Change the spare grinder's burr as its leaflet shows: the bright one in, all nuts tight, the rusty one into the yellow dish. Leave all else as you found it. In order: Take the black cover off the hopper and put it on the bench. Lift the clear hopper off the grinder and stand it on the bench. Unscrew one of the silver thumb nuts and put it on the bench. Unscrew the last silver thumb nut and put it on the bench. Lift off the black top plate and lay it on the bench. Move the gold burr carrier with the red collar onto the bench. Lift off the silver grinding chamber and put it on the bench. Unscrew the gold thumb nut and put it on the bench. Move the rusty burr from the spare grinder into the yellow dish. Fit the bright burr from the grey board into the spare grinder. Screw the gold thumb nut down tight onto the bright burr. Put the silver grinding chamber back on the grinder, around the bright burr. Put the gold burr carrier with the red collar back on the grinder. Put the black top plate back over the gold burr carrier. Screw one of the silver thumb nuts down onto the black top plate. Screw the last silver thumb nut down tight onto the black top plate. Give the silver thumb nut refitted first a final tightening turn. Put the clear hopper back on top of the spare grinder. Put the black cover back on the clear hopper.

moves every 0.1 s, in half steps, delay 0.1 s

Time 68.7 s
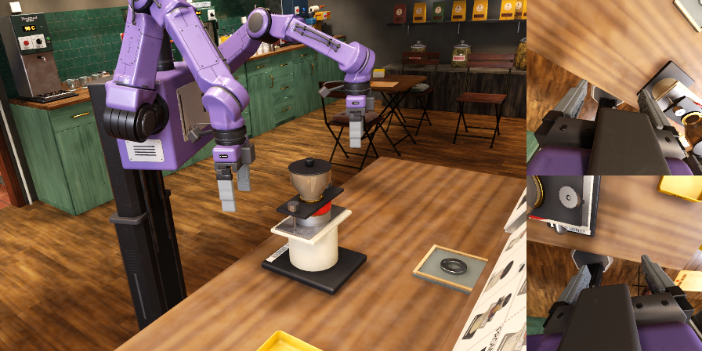C522 R479601463500600500474500403094e439493515 L558598538500600500474500403094e501520595

hold
R502488492500504500500
R505468478500508500500
R510440455500516500500
R514416435500524500500
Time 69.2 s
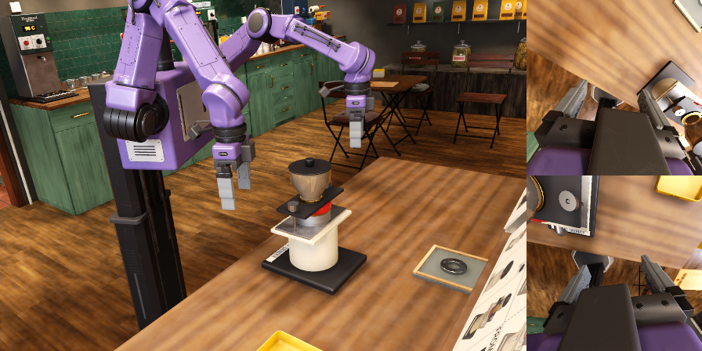C522 R479598462500600500472500404094e438493515 L558598538500600500474500403094e501520595

R517398421500530500500e503500486
R518388414500532500500e509500478
R518384410500534500500
R516382409500536500500
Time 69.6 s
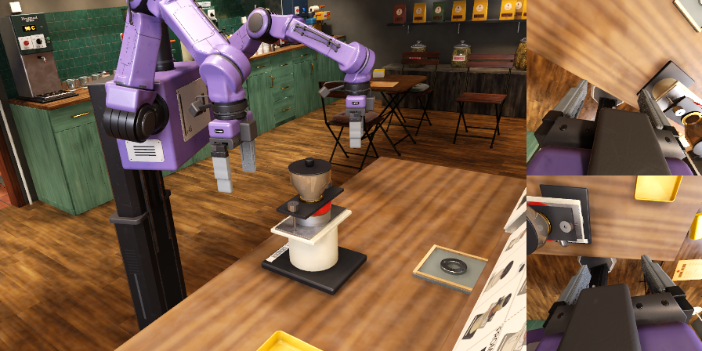C522 R482582449500600500457500410094e438493513 L558598538500600500474500403094e501520595

R504388405499540502500
R489400404499544502500
R470424410499548502500
R453448417500550500500e519508467
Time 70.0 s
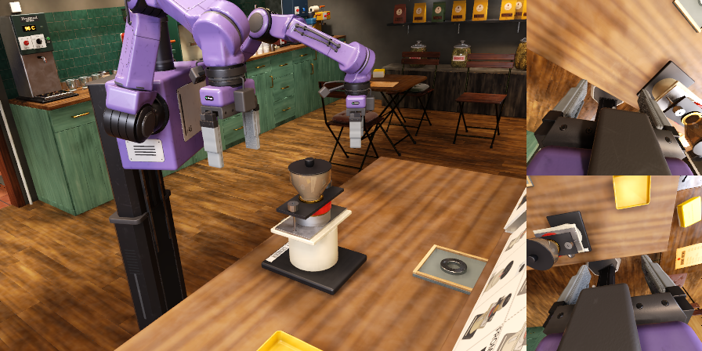C522 R482565435500600500438500421094e439493506 L558598538500600500474500403094e501520595

R438472429500552500500e523510478
R426486439500552500500e524510485
R419494448497552501500e523510491
R411498458499552502500e517506493
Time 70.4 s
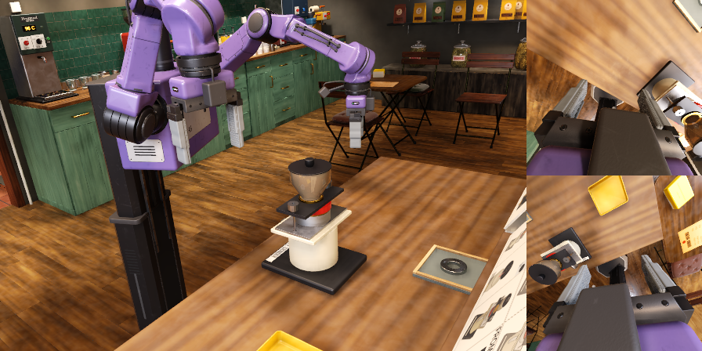C522 R473560423500600501418501442094e442494501 L558598538500600500474500403094e501520595

R407500467499552502500e509504496
R404500477500552500500e512506499
R406500482500550500500e512506502
R410498487500546500500e511504501
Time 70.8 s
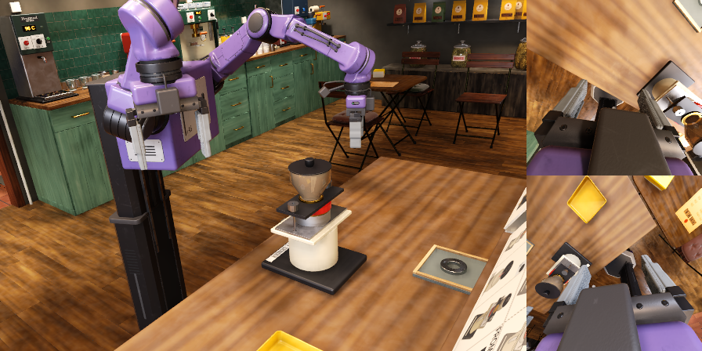C522 R458560418500600501405500468094e444495500 L558598538500600500474500403094e501520595

R425498492499538502500e503500499
R442500494499528502500e498498499
R463500497499518502500
R480500499
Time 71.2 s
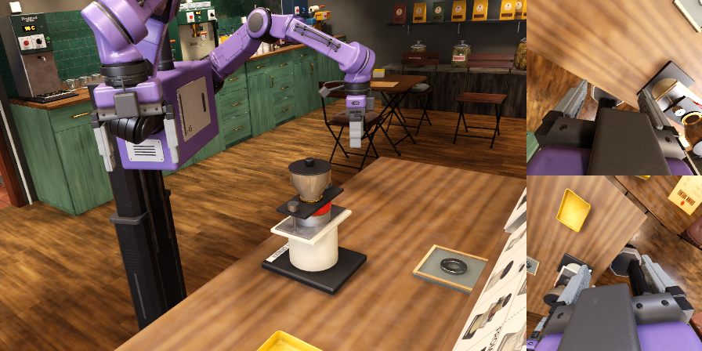C522 R446559416500600500401500488094e445495499 L558598538500600500474500403094e501520595

hold
R497500501500502500500
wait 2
B500500501
B499500510
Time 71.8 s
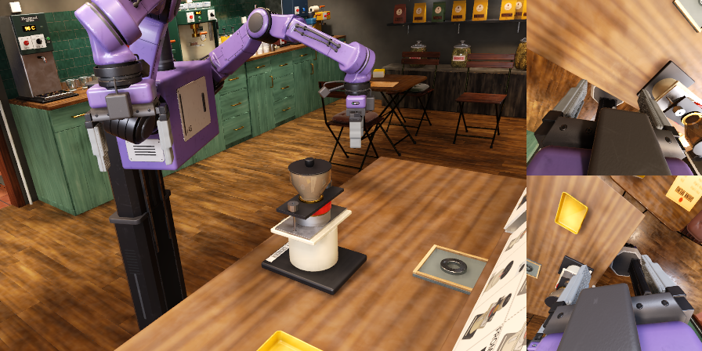C522 R444560416500600500400500491094e445495499 L558598538500600500474500403094e501520595

B498500525
R504498502 L500500504 B496500543
B494500557
L501500507 B493500566
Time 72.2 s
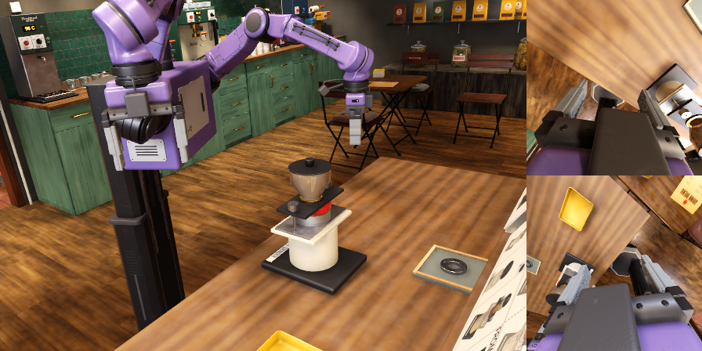C522 R453560418500600500401500485094e448495502 L559598547500600500480500402094e498520601

R502498505 B493500571
L499498502 B494500571
B494500566
B494500556
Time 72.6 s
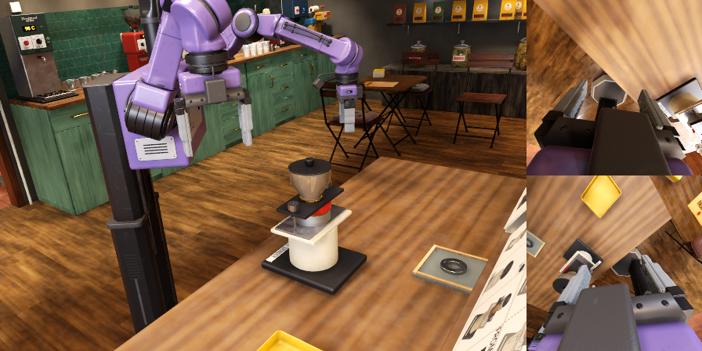C522 R480559430500600500406500466094e458495510 L557598578500600500500500400094e487520617

B495500544
R497500496 B497500528
R497500496 B499500513
R497502494 L501500494 B498500511
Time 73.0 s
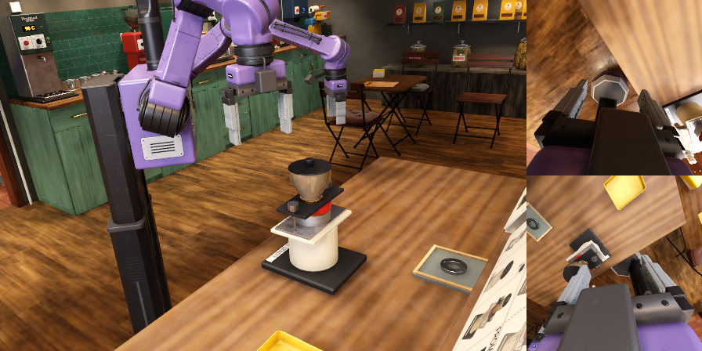C522 R496559441500600500412500453094e464495517 L552598598500600500514500401094e477520627

B493500523
R498500499 L500500500 B488500541
R497496505 B485499556
B483499566
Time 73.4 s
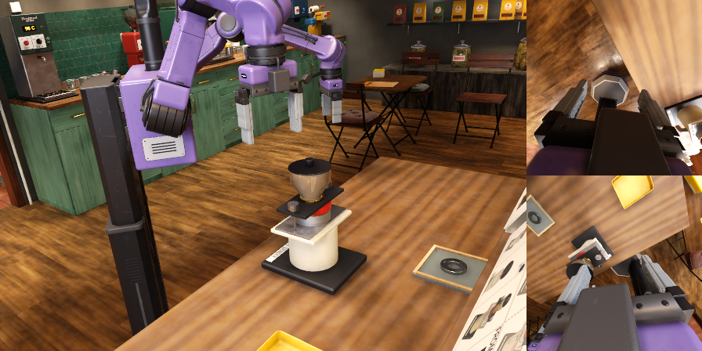C522 R502560445500600500415500448094e464495520 L548598605500600500520501402094e471520631

R501498507 B481499571
L499500502 B480499571
B481499567
B484499559
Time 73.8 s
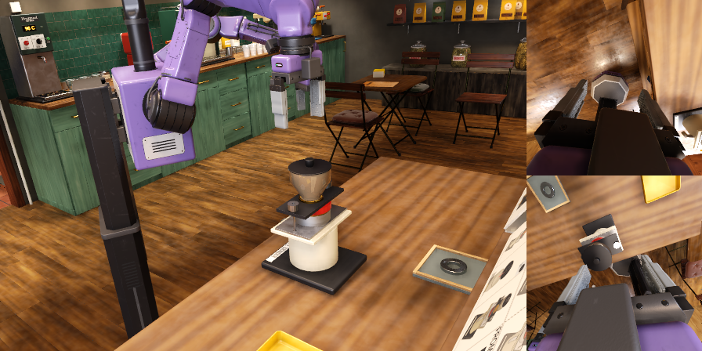C522 R517559465500600500427500432094e465495530 L530598631500600500539500408094e450520640

R498498499 B487499547
L503500499 B491500531
R501500498 L505502498 B496500513
R501502494 L505502494
